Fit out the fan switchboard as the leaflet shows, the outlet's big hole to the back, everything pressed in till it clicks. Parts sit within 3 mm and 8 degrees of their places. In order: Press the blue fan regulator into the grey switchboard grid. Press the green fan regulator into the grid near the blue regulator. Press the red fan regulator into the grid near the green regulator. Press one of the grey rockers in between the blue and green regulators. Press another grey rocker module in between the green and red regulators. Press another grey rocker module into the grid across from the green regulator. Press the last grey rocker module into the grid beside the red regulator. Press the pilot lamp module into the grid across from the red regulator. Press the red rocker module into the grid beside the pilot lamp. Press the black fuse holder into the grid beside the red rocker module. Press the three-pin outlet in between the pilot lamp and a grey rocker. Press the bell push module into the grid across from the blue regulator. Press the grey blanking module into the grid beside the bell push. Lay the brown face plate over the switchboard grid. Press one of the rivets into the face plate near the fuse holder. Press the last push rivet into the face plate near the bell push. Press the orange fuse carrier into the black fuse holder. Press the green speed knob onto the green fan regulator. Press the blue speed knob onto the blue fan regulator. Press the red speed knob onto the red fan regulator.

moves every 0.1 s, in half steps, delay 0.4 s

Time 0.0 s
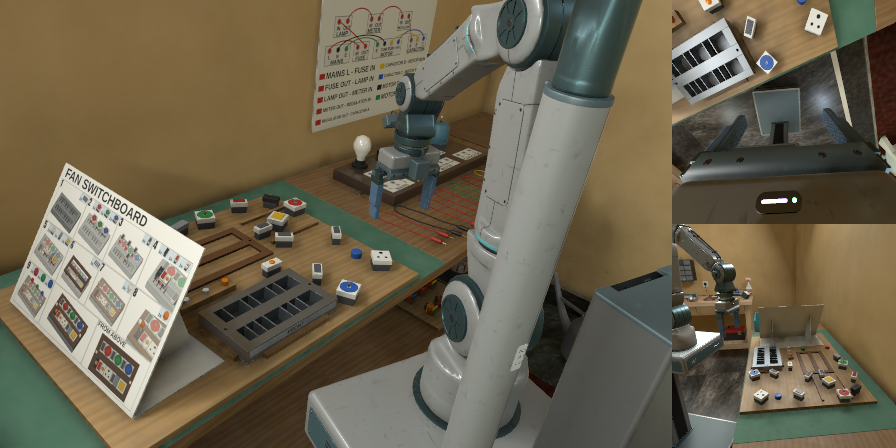C528 R547622491500600500586500550110e569520418

hold
R496486498500502500500
R490462496500506500500
R470446489502510500500
R448440483502516502500
R426442477502520502500
R415450470502522502500
R407460466504524500500
R403468466504526500500
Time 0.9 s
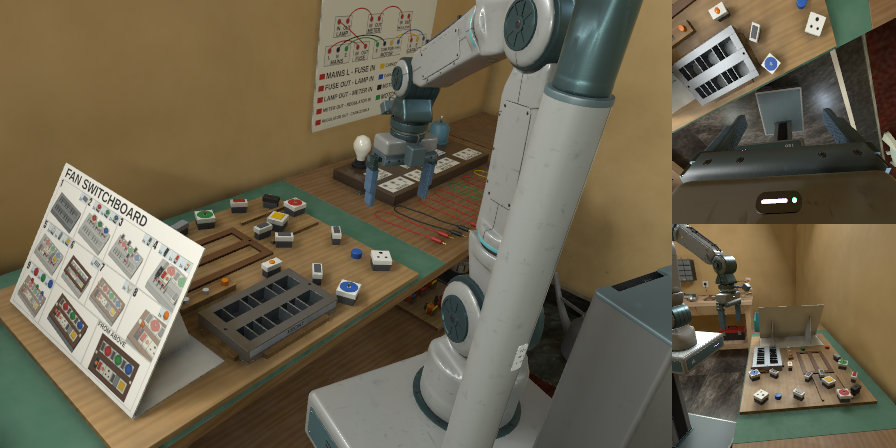C528 R543613490500600501589500545110e569520414

R403474466502528502500
R403478466504528502500
R401480464504530502500
R399484464504532502500
R401488466504532500500
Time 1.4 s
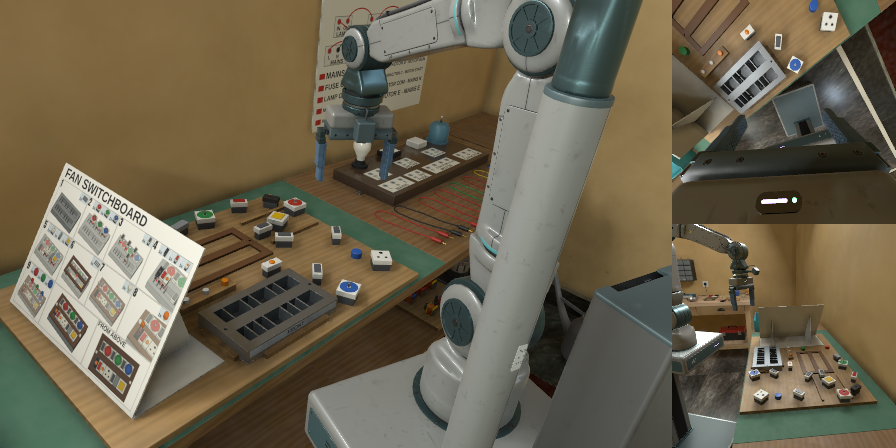C528 R522602482500600504596499527110e569520410

R401490466504532500500
R401492464504532500500
R401494462504530500500
R399496464504530500500
R399498464504530500500
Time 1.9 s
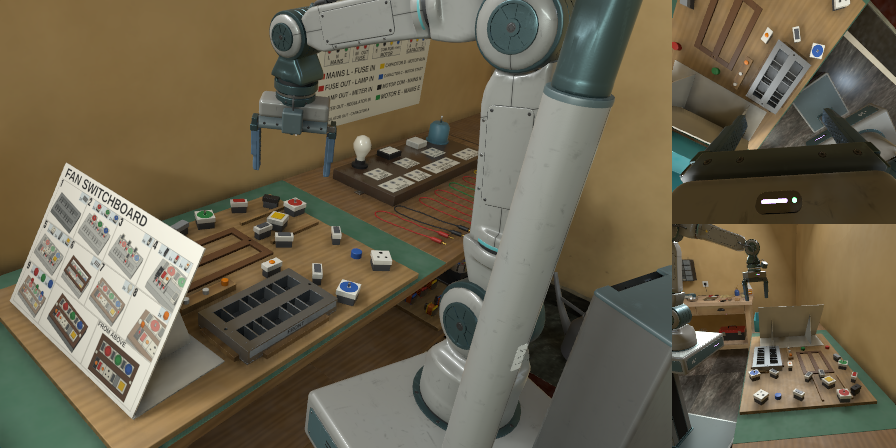C528 R492597471501600508600499495110e562521415

R401500464504530500500
R401502462504528500500
R401504462504526500500
R401508464504524498500
R405510466504522498500
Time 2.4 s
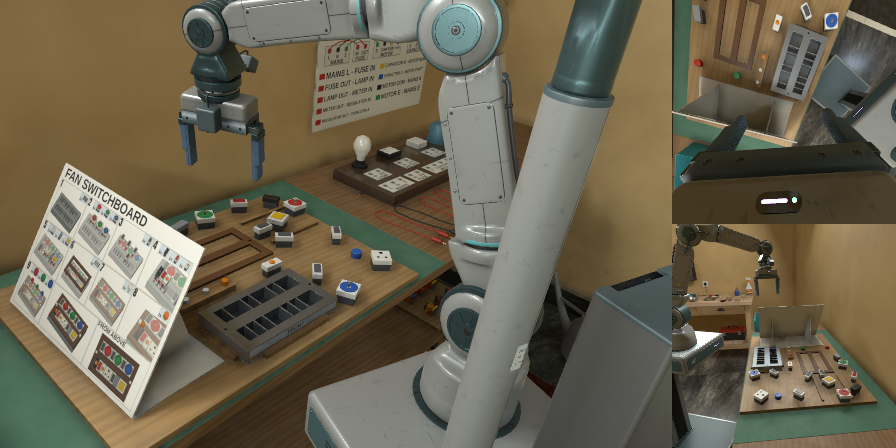C528 R465596461505599511594499467110e546525425

R409514466502518500500
R421520469502514500500
R438528477502508500500
R462524485502504500500
R486510496
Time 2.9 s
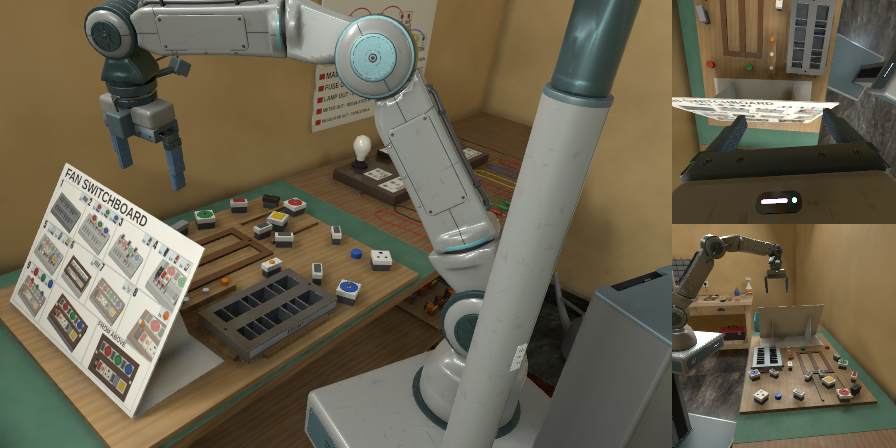C528 R439597451509599513584499446110e522537429

hold
hold
R500500500
hold
R506502502500500502460
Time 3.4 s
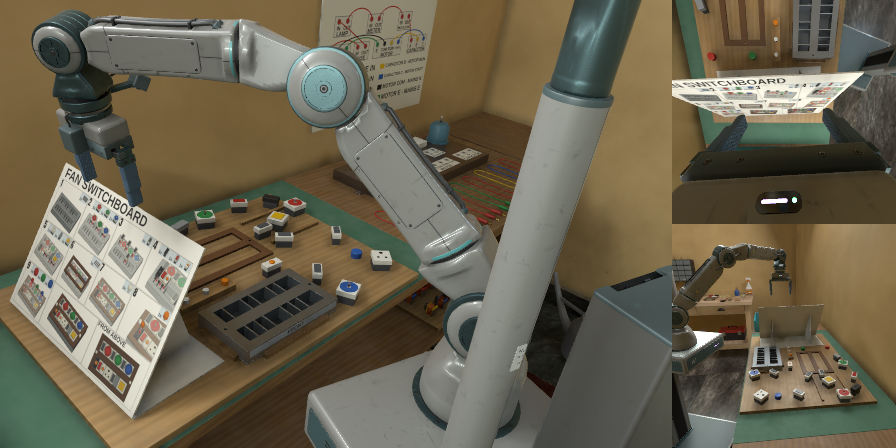C528 R427602447510599514581500441110e508547428

R524508512498500502460
R548512525498498500463e546468519
R567520535498496500500
R581526544498494502500
R589528546498494502500
R593530548496494502500
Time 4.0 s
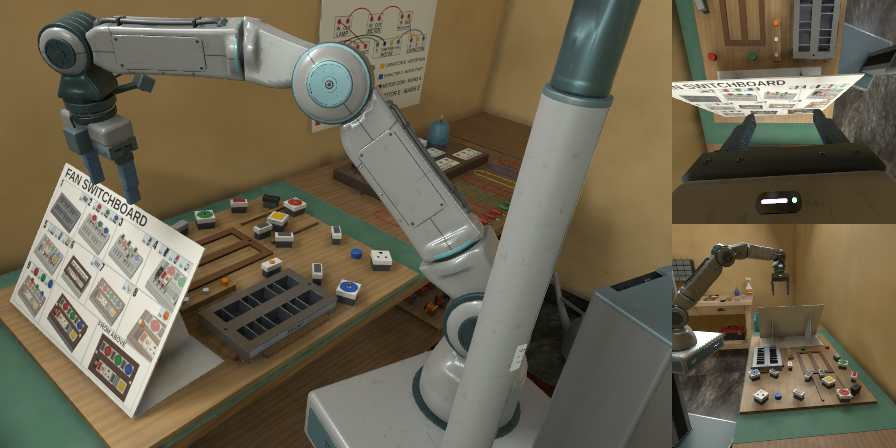C528 R429603448509599513581500441070e511545429

R593534548496492502500
R593534550496492502500
R593534548496492502500
R591536548496492502500
R591538546496492502500
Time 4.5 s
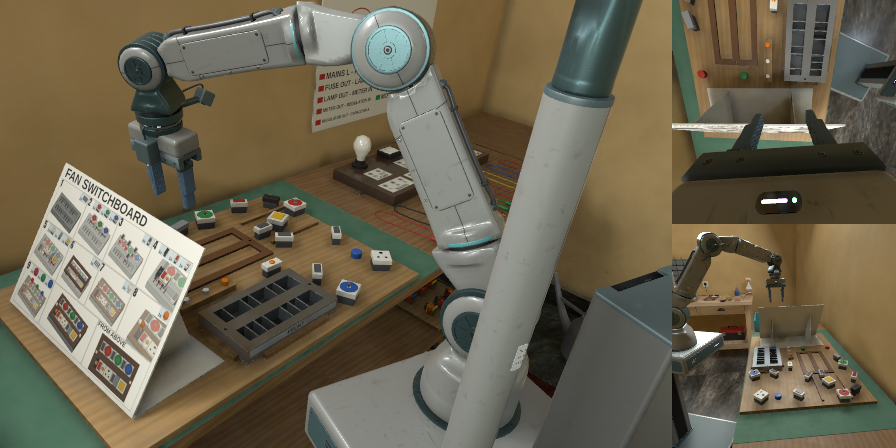C528 R450610459507599512584500445061e529534432

R589538548496490502500
R589540548496490502500
R589544546496490502500
R589546546496492502500
R587548546496492502500
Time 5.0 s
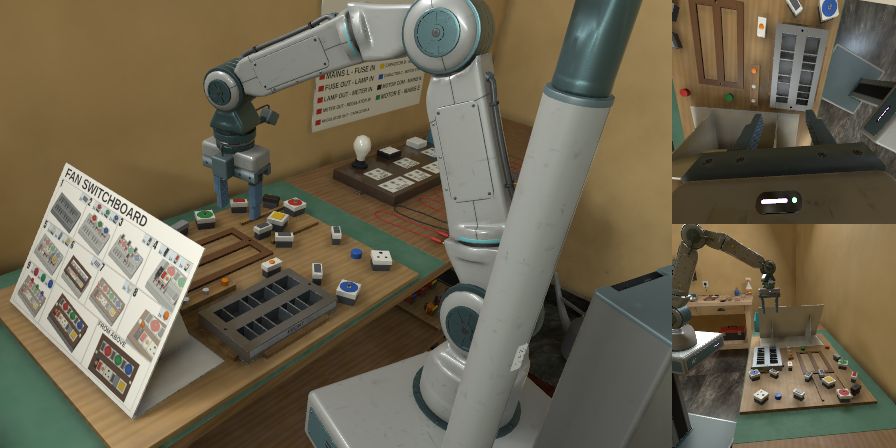C528 R475620472504600509588500452061e545527432

R585550544496492500500
R583554542496492500500
R581560542496492502500
R577564541496492502500e519516548
R573572537498494500500e517522556
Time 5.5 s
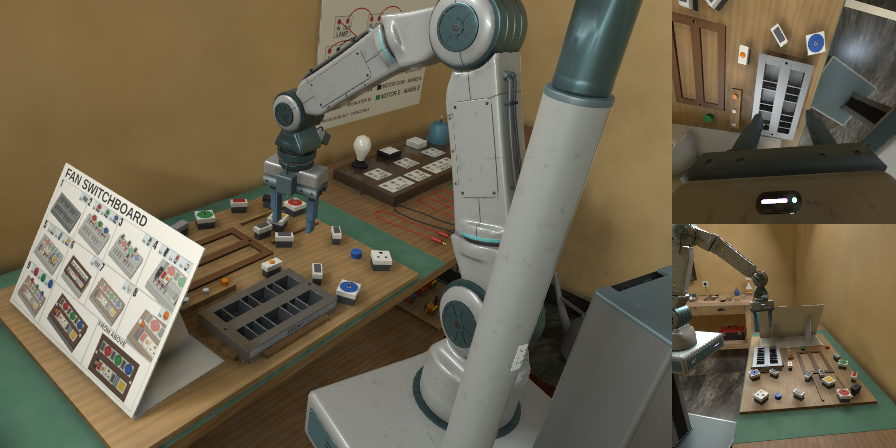C528 R499632485502600505592501460061e553526434

R563576533498494500500e511526560
R548576523498494502500
R534570517498496500500
R522560510500498500500
R510546504
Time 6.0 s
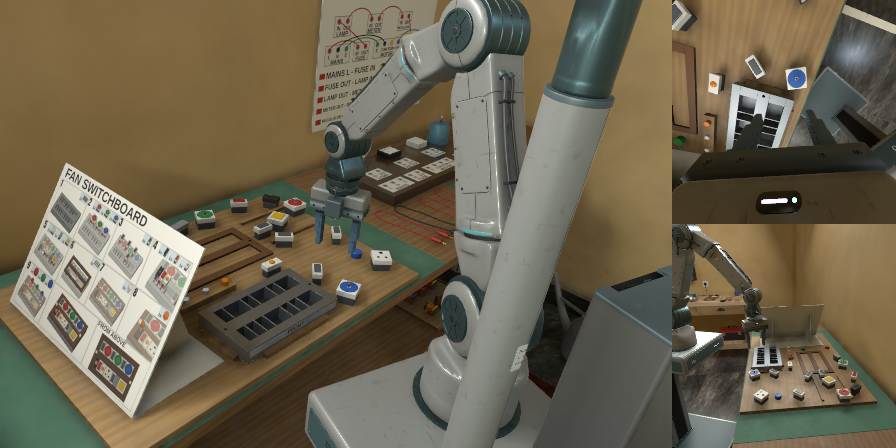C528 R520649497501600501594500467061e557529445

R504524500
hold
hold
R500512502
R500528504500498500500
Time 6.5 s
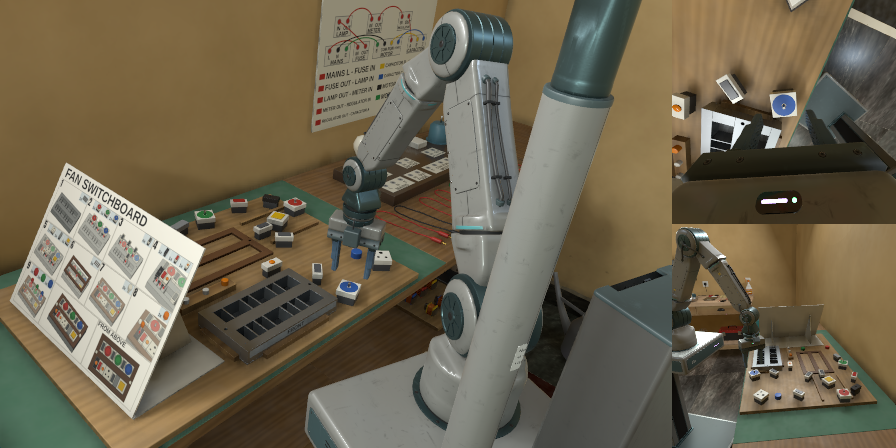C528 R529667501500600500595500470061e557537459

R500538504
R500538500
R500530498
R500522500
R500512500
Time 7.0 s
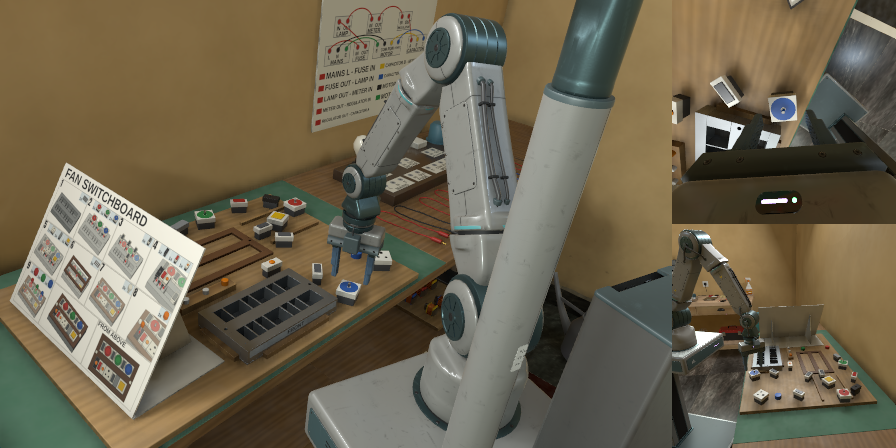C528 R529671501500600500596500471061e556539461

R500506500
hold
hold
R500500500500500500460
R500500500500500500460
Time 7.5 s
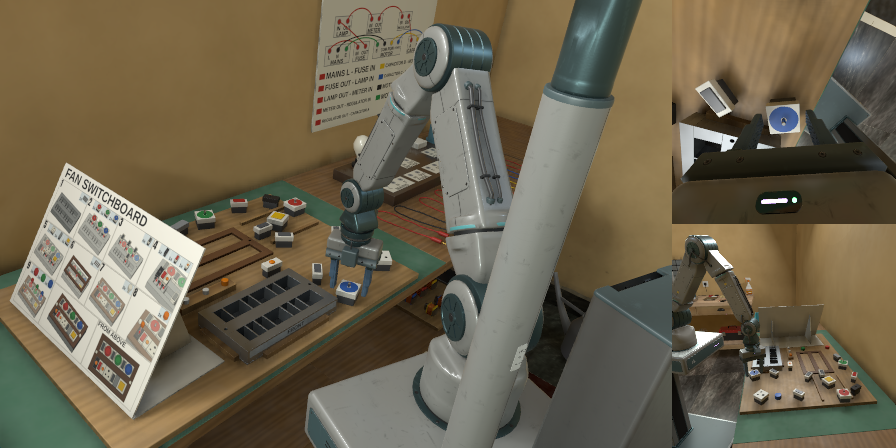C528 R529678501500600500596500471061e553543466

R500500500500500500460
R500500500500500500490
R500496500500500500490
R500478500500500500490
R498454500500502500500
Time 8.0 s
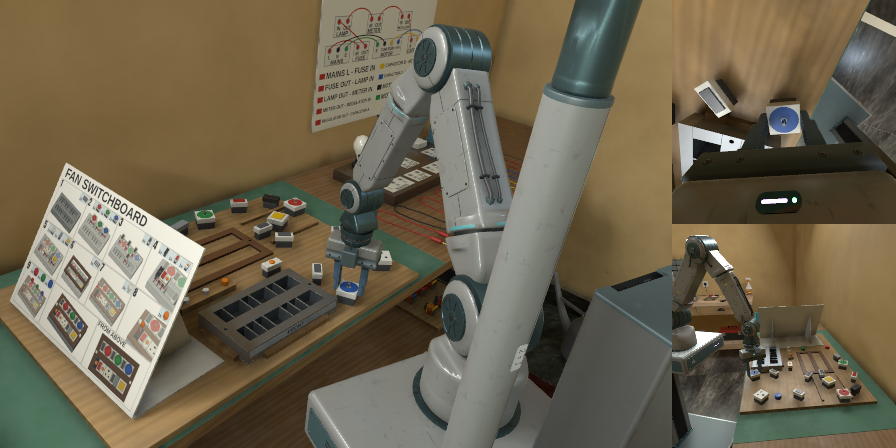C528 R529678501500600500596500471044e553543466

R488434500500508500500
R472426499498514500500
R442436497498522500500
R418452496500530498500
R406474496500534498500
R404492496500532500500
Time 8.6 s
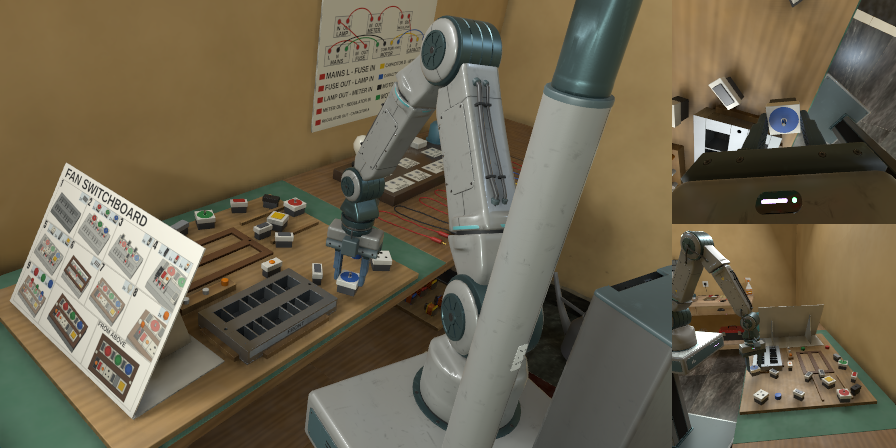C528 R528669501500600500595500469044e555538460

R416508496500528500500e454520509
R430518497500522500500
R450526497502514502500
R470528499502508502500
R488518500
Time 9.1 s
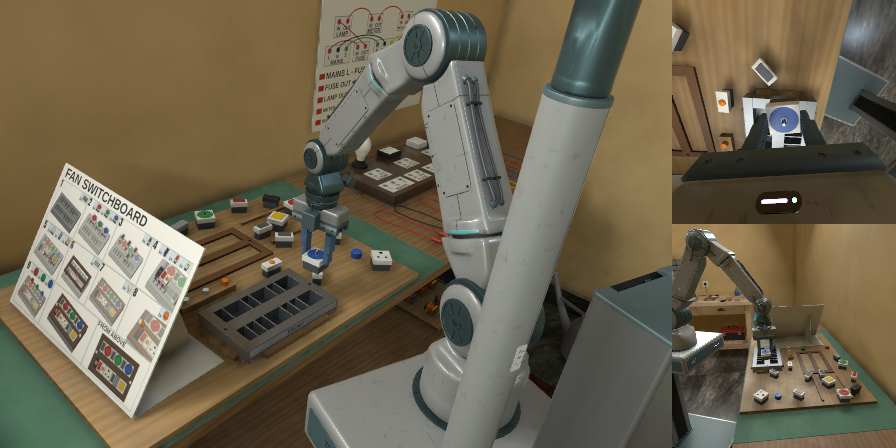C528 R507659500500600499583499445044e545537454

R498508500
R500500500500500500500
hold
R500500500
R500508500
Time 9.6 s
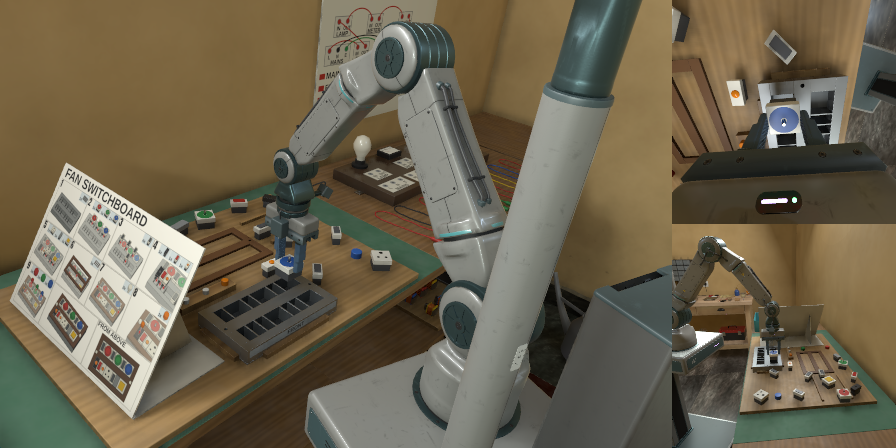C528 R495665499500600500576500435044e537542457

R498516498
R498518498
R500518500
R502516500
R502514500
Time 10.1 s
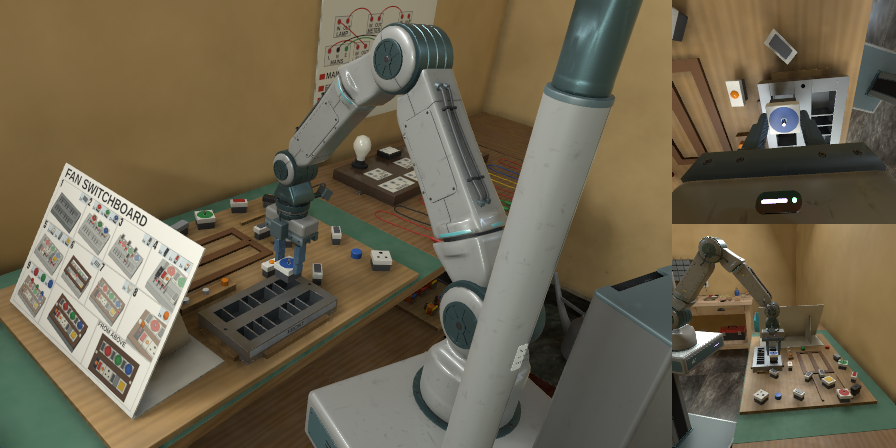C528 R495666499500600500576500435044e537542457

R500514500
R500514500
R500514500
R500514500
R500514500
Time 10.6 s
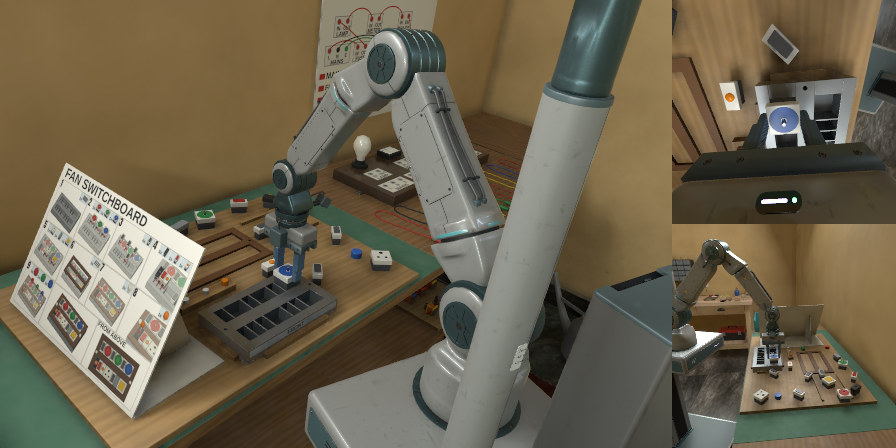C528 R495670499500600500576500435044e535545459

R500516500
R500516498
R500518498
R500520498
R500516498
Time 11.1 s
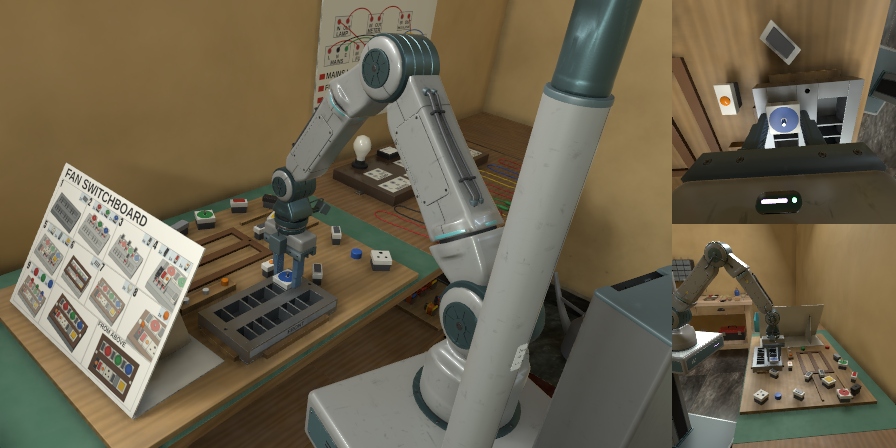C528 R495674499500600500576500435044e533547461

R500508498
R500498498
R500496498
hold
hold
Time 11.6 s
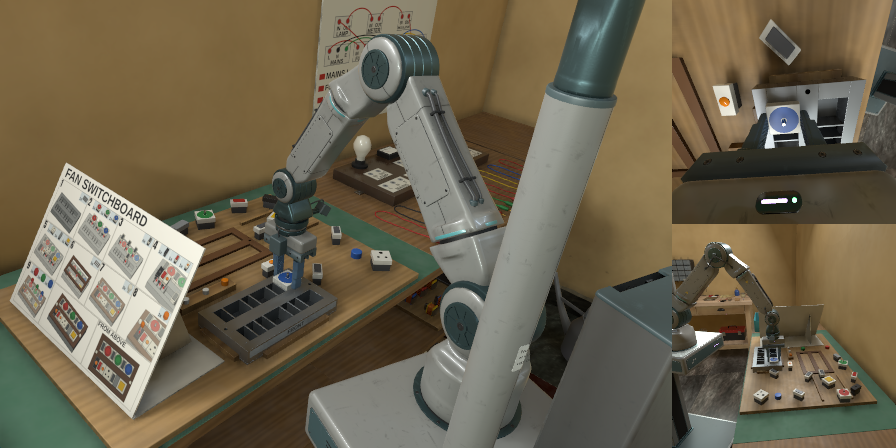C528 R495675499500600500576500435044e533547461

R500496498498500500513
hold
hold
hold
R500492502
R500472502
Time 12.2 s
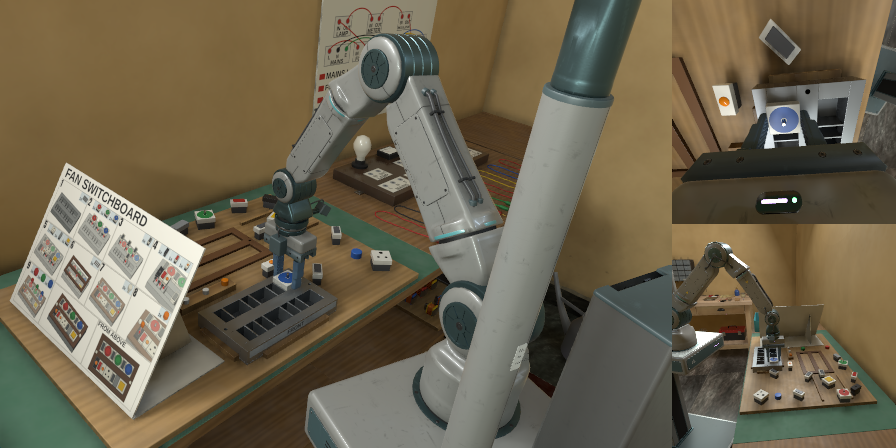C528 R495674499500600500576500435057e533547461

R500452500
R500438500
R502430500
R500426502
R500432502
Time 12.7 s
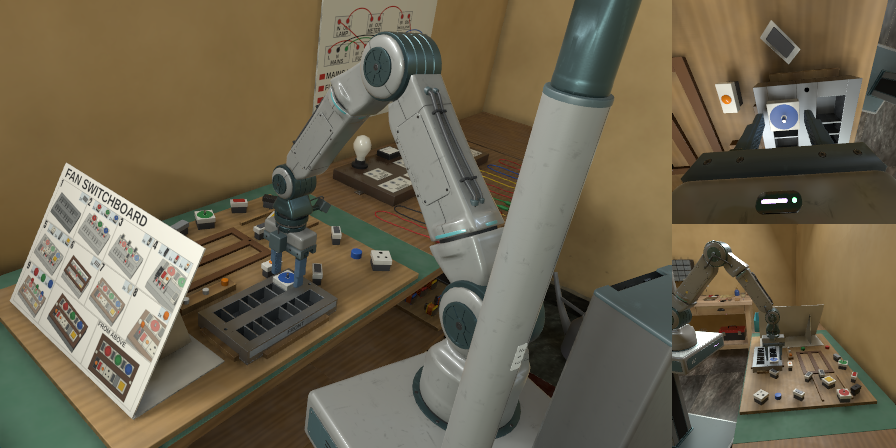C528 R494672499500600499576500435057e534546460

R500450500
R500470500
hold
R500498500
hold
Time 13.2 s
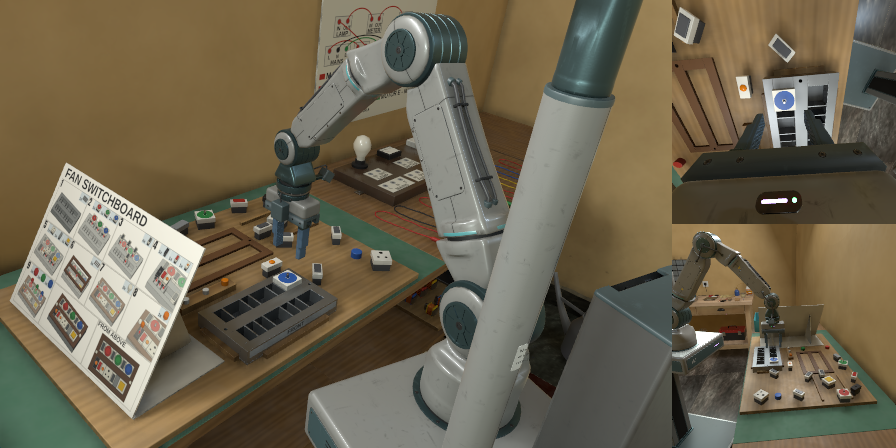C528 R495653499500600500576500435057e540537452

hold
B498500497
B492500488
B484500474
B475501459
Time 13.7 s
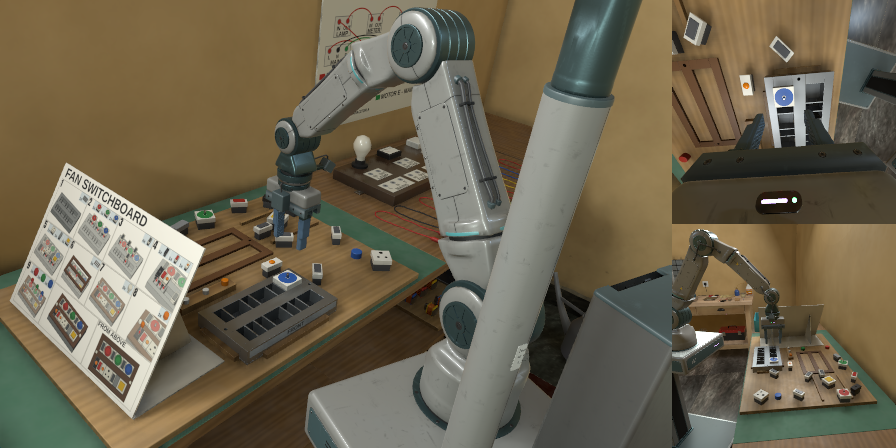C528 R495649499500600499576500435057e542536450

R504498500 B468502447
B461502438
R502500500 B457503433
B454503427
B453503425
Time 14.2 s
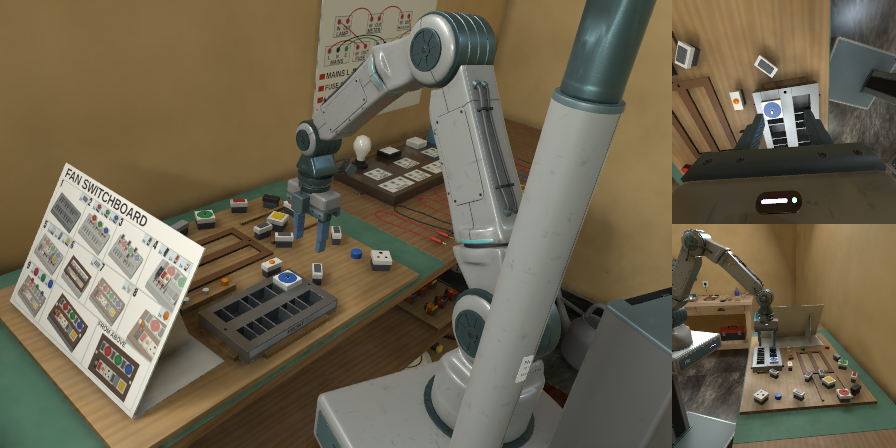C528 R505649499500600499571500430057e548536447

R502500500500502500500 B453503426
B455503429
B458503434
R498500502 B463502443
B470502454
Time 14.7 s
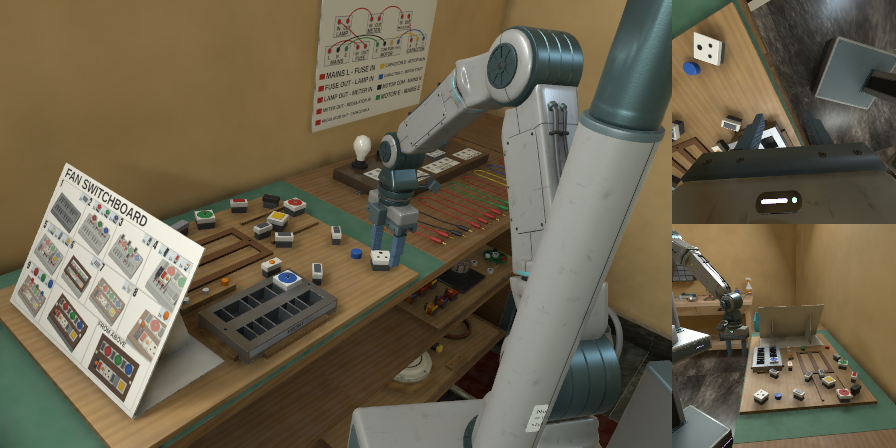C528 R544650494500600499551500414057e572536432

B478501466
R498500502 B486501478
hold
R496500500500498498500 B504501499
B516501501
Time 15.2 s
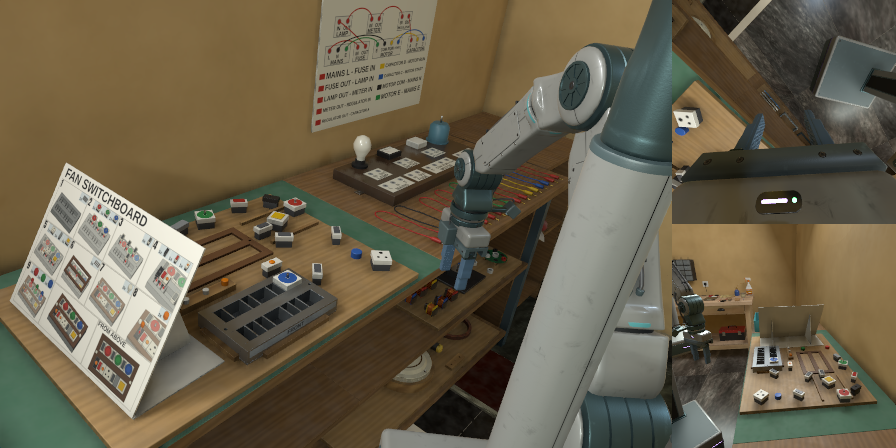C528 R579649478499600500527500404057e590536413

R500502502500500500500 B527501499
B537500497
B546500496
B554500497
B560500498
